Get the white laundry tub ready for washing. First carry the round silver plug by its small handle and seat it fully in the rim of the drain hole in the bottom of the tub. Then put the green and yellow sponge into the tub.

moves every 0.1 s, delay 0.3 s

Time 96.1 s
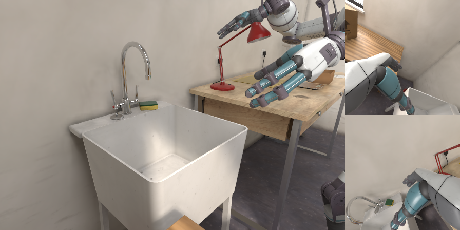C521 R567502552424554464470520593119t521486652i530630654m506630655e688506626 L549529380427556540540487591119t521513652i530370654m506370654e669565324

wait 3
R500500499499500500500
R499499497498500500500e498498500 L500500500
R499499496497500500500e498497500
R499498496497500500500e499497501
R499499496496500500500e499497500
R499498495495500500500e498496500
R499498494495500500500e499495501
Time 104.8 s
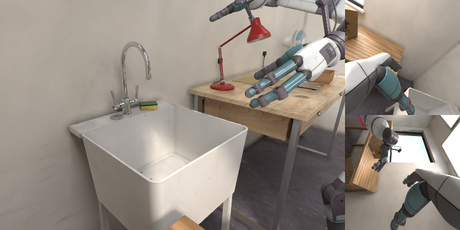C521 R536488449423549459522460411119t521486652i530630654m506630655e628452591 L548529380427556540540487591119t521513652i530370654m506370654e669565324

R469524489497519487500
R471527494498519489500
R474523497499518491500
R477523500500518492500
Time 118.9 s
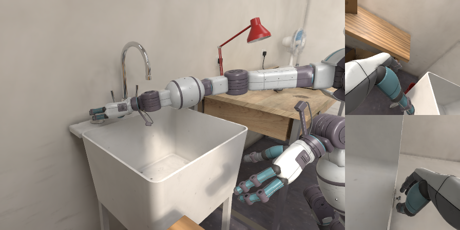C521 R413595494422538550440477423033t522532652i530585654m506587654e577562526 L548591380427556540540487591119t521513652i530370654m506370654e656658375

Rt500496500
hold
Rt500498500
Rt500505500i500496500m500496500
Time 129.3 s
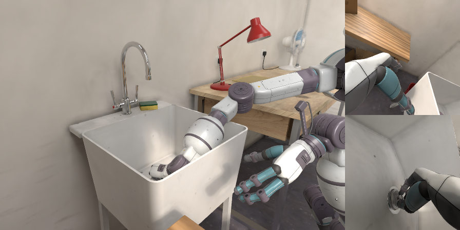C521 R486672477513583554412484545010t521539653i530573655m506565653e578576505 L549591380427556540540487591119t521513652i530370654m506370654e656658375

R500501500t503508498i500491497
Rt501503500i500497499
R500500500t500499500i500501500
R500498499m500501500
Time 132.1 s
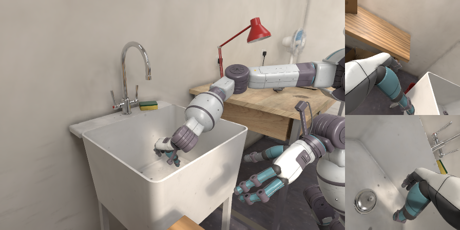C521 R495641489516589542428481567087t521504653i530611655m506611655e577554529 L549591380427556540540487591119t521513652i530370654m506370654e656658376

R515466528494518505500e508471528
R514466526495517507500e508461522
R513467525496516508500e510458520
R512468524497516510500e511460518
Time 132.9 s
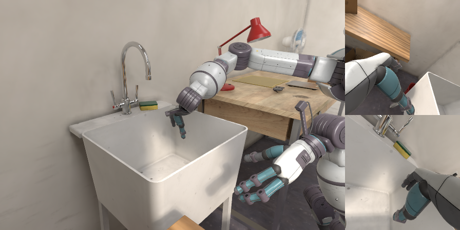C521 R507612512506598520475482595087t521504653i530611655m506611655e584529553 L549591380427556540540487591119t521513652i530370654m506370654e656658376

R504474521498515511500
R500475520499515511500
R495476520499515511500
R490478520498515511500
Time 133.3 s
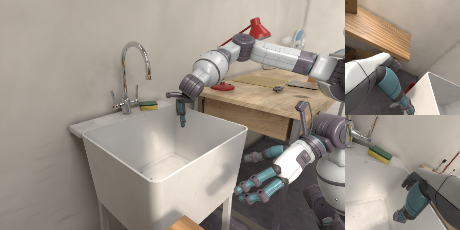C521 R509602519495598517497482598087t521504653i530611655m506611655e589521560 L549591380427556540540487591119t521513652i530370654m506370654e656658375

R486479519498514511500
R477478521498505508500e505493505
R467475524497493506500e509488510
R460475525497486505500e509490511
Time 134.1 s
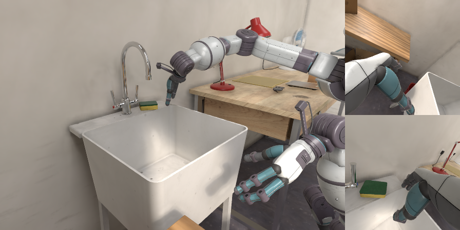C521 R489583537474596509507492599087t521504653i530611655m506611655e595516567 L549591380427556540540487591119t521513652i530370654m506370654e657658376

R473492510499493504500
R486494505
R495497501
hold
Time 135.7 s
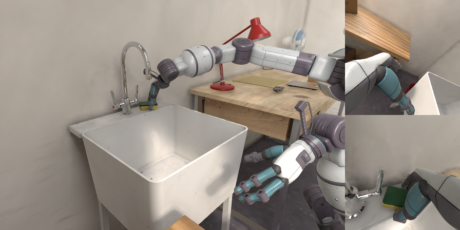C521 R468595544469595503493495600087t521504653i530611655m506611655e590527564 L549591380427556540540487591119t521513652i530370654m506370654e656658376

Ri500499500m500498500
Rt500504500i500496500m500495500
Rt500508500i500492500m500492500
Rt500511500i500490500m500490500
Rt500510500i500489500m500489500
Rt500510500i500489500m500489500
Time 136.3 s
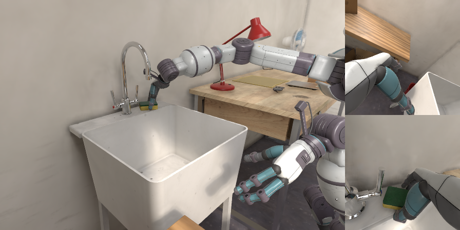C521 R468594544469595503493495600079t521507653i530607655m506606655e590527565 L549591380427556540540487591119t521513652i530370654m506370654e656658376

Rt500509500i500489500m500488500
Rt500509500i500495500m500494500
Rt500510500i500494500m500494500
Rt500501499i500497499m500498499
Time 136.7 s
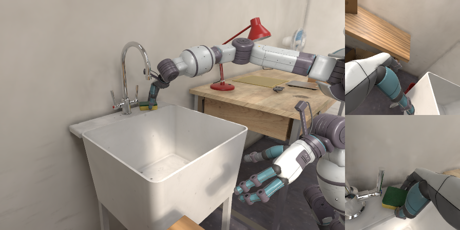C521 R468594544468595503493495600057t521517654i530594655m506594655e590527565 L549591380427556540540487591119t521513652i530370654m506370654e656658376

Rt500505499i500493499m500495499
Rt500509498i500491498m500493498
Rt501511499
hold
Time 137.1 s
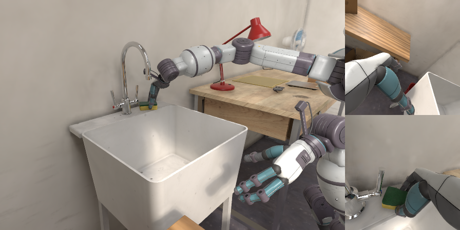C521 R468594544468595503493495600052t521519653i530590654m506592655e590527565 L549591380427556540540487591119t521513652i530370654m506370654e656658376

Rt500509499m500495499
Rt500509499i499495500
hold
Rt500509499i500495500m500495500
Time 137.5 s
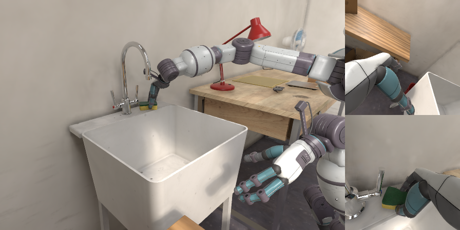C521 R468594544468595503493495600044t522523653i530586654m506588654e590527565 L549591380427556540540487591119t521513652i530370654m506370654e656658376

R501499500t500509499i500494499
R504494499t500509499m501494499
R507487497t500510499i500494499
R514480493t500509499
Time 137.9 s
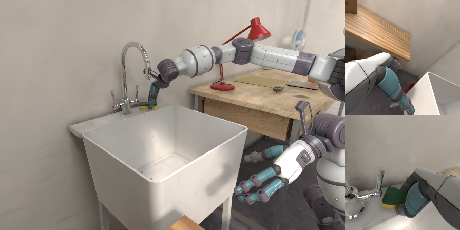C521 R468594544468595503493495600041t522524653i530584654m505587655e590527565 L549591380427556540540487591119t521513652i530370654m506370654e656658376

R521478488500502500500t500507499i500496499e507483506
R526482481501505500500t499505499
R529488477501507500500t499504500i500498500
R529494475500507500500t499504500i500499500m500496500
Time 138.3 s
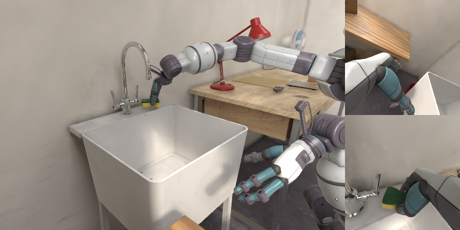C521 R474587542468595503494495600038t522525653i530582654m506585655e593522568 L549591380427556540540487591119t521513652i530370654m506370654e656658376

R528496476500507500500t500504500m500497500
R528496476501507500500e499492494
R528495476501507500500t500505499
R523496480500506500500
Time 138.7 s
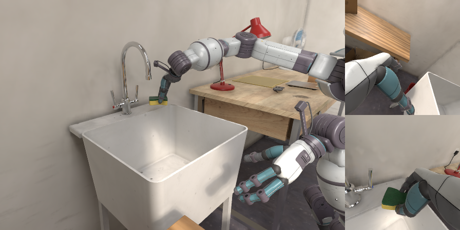C521 R486583532467594507504494600042t522522654i530583655m506585655e594519568 L549591380427556540540487591119t521513652i530370654m506370654e656658376

R517497485500504499500i500498500
R510500492
R503500497500501499500
hold
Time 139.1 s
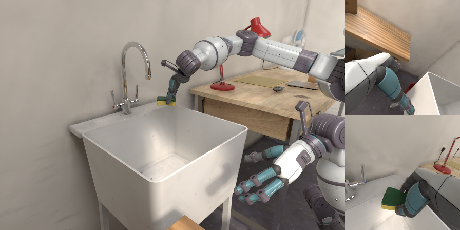C521 R496581524467594511512493599043t522521654i530584655m506585655e594517566 L549591380427556540540487591119t521513652i530370654m506370654e656658376

hold
R497507492500497499500
R493514483499493499500
R489522472499489499500e490507486
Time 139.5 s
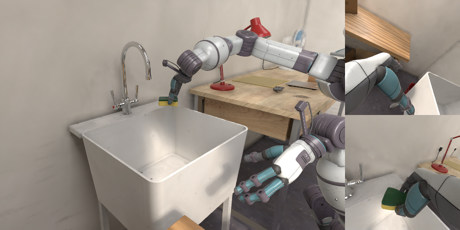C521 R496581523468594511513493599043t522521654i530584655m506585655e594517566 L549591380427556540540487591119t521513652i530370654m506370654e656658376

R485527465499486499500e489508483
R484530459500484499500t500505499e487512480
R483533458499483499500e486516479
R482532457499483500500e488514479
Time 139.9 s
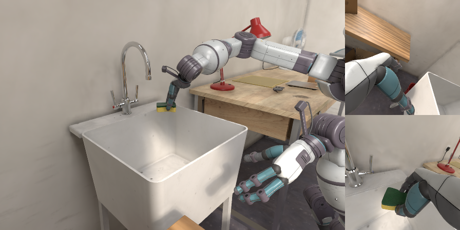C521 R492589513468595505498494600043t522521654i530584655m506585655e590520561 L549591380427556540540487591119t521513652i530370654m506370654e656658376

R483535458499484500500e487519478
R483534458499484500500t500508500i500497499m500496499e488519478
R484537460499484499500i500496499e489520478
R484538462499484499500t500509499e490520478
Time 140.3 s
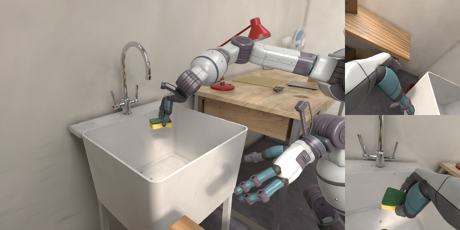C521 R485603495470595498475495597044t522521653i530584655m506585655e584527551 L549591380427556540540487591119t521513652i530370654m506370654e656658376

R484540464499486500500t500508499e490524477
R485543465499491501500t500507499i500497499e490528473
R486546467499496501500t499505500i500498500e490531467
R486547470e491533463
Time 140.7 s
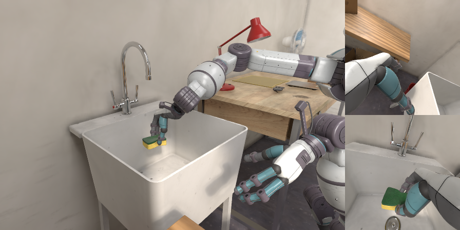C521 R478619478473596491455496589041t522522654i530583655m506585655e580536541 L549591380427556540540487591119t521513652i530370654m506370654e656658376

R487548472499499502500m500497499e492534462
R488549473e495537463
R488550475t500506499e498538462
R490551479e500538462
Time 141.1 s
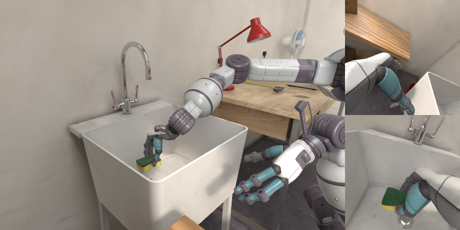C521 R473639465473596489451497587043t522521654i530584655m506585655e576549526 L549591380427556540540487591119t521513652i530370654m506370654e656658376

R492550483500500502500e503537466
R495542490e504531474
R498533495
R499523499
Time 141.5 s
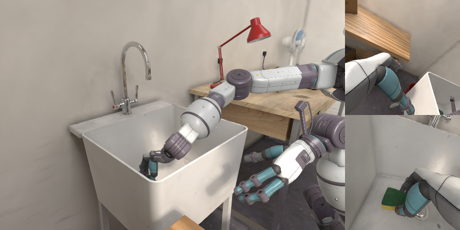C521 R468660456473595488451497587043t522521654i530584655m506585655e576565510 L548591380427556540540487591119t521513652i530370654m506370654e656658376

R500517500
R499509500
R500503500
hold
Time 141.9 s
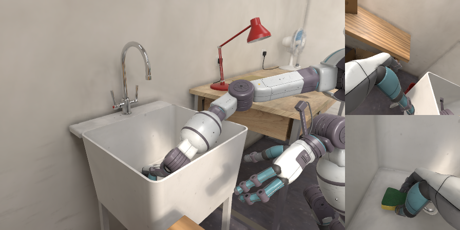C521 R468671454472595488451496587043t522521654i530584655m506585655e578573504 L549591380427556540540487591119t521513652i530370654m506370654e656658376

hold
Rt500505499i500498499
R500499500t499496501i500509502m500508501
Rt499479501i500530502m500523502
R500498500t500469499i500538500m500540500
Rt501474497i500530497m500534498
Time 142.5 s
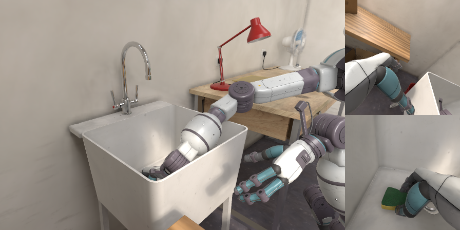C521 R468672454471595488451496587047t522519654i530586656m506587656e578574504 L549591380427556540540487591119t521513652i530370654m506370654e656658376

R499498500t501484497i500519496m500523497
R500498500
R500495500
R500487500
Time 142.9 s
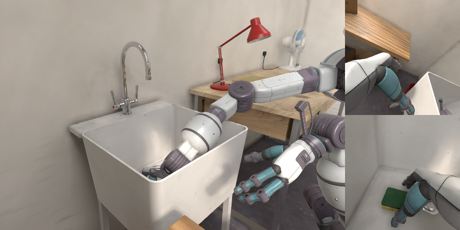C521 R468671454471595488451496587116t522488652i530623656m506627655e578573505 L549591380427556540540487591119t521513652i530370654m506370654e656658376

R500477500e496482508
R500464500e495473511
R500453500e495469514
R500446500e496466515
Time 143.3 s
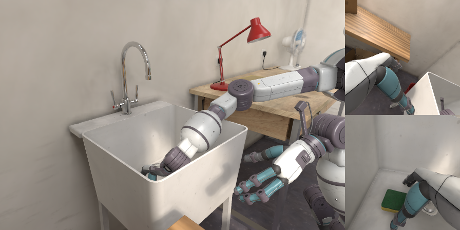C521 R468666454471595488451496587119t522486652i530628654m506630654e577569507 L548591380427556540540487591119t521513652i530370654m506370654e656658376

R501447500e498467514
R499446500e499467512
R500446499e500469511
R500446501e500469509
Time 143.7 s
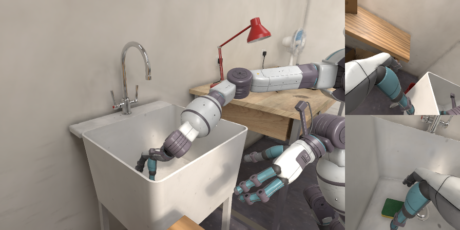C521 R468645454471595488451496587119t522486652i530628654m506630654e575556513 L549591380427556540540487591119t521513652i530370654m506370654e656658376

R500445501e501469508
R500445500e502469506
R500446500e502471504
R499448500e504471504
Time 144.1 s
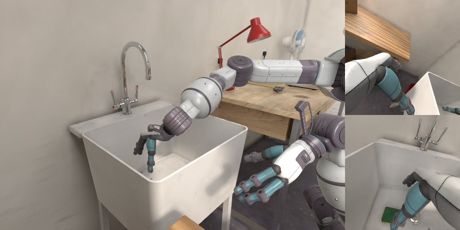C521 R468622454471595488451496587119t522486652i530628654m506630654e575542517 L549591380427556540540487591119t521513652i530370654m506370654e656658376

R500453500
R500463499
R500475499
R500488500
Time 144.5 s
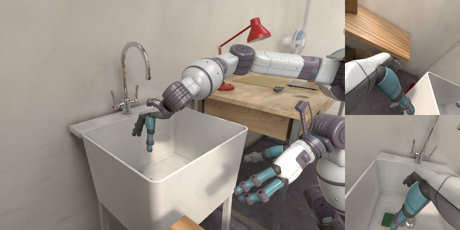C521 R468600455471595488451496587119t522486652i530628654m506630654e576530519 L549591380427556540540487591119t521513652i530370654m506370654e656658376

hold
hold
hold
hold
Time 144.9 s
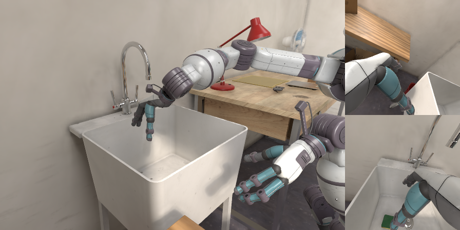C521 R468593455471595488451496587119t522486652i530628654m506630654e577527519 L549591380427556540540487591119t521513652i530370654m506370654e656658376

hold
hold
hold
hold
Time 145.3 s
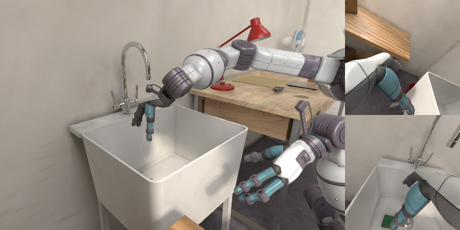C521 R468593454471595488451496587119t522486652i530628654m506630654e577528519 L549591380427556540540487591119t521513652i530370654m506370654e656658376

hold
hold
hold
hold
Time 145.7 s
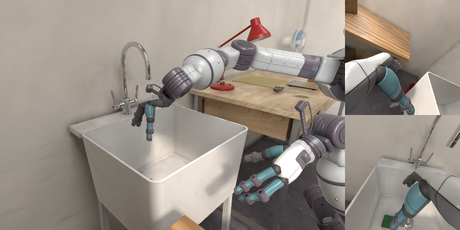C521 R468593454471595488451496587119t522486652i530628654m506630654e577528519 L549591380427556540540487591119t521513652i530370654m506370654e656658376

done
